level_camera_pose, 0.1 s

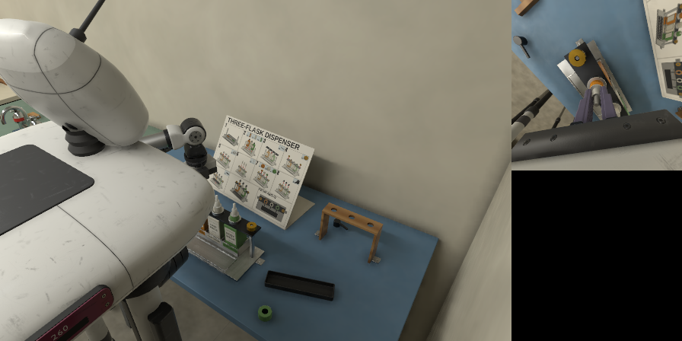R -186 681 887, 0 100 0, 81 0 58, 14. Base. Camera 852, -1 56 83, 100 1 0
R453670472500600500581500558014 B500500500

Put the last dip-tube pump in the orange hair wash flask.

R453670472500600500581500558032
